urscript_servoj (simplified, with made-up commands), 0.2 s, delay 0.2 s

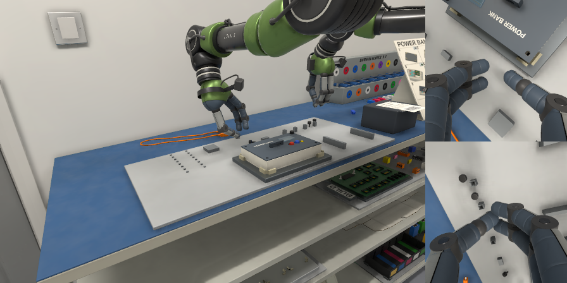R joints -22 -5 99 -22 -60 -144, 474 -97 105, 0 0 -100, -99 14 0, 0, tips 0 -6 145, 12 3 146, -12 3 146. L joints 6 9 79 -12 -111 -78, 451 219 87, -13 -47 -87, -49 80 -36, 17, tips 0 17 145, 12 -16 146, -12 -16 146. Torso joints 799. Base. Camera -104 566 308, 84 -41 -36, -46 -89 -7
right: servoj([-0.3906, -0.0879, 1.7235, -0.3855, -1.0408, -2.5115])
right: rq_move(255)
right: set_thumb([0.000, -0.006, 0.145])
right: set_index([0.012, 0.003, 0.146])
right: set_middle([-0.012, 0.003, 0.146])
left: servoj([0.1085, 0.1576, 1.3768, -0.2091, -1.9426, -1.3580])
left: rq_move(221)
left: set_thumb([0.000, 0.017, 0.145])
left: set_index([0.012, -0.016, 0.146])
left: set_middle([-0.012, -0.016, 0.146])
set_torso([0.799])
set_base([0.000, 0.000, 0.0000])

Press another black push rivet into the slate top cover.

right: servoj([-0.3923, -0.0899, 1.7255, -0.3875, -1.0392, -2.5179])
right: set_thumb([0.000, -0.004, 0.144])
right: set_index([0.012, 0.002, 0.146])
right: set_middle([-0.012, 0.002, 0.146])
left: servoj([-0.0038, 0.4768, 0.7591, -0.0771, -1.7650, -1.3932])
left: rq_move(220)
left: set_thumb([0.000, 0.018, 0.145])
left: set_index([0.012, -0.017, 0.147])
left: set_middle([-0.012, -0.017, 0.146])
set_base([0.000, 0.000, 0.0002])
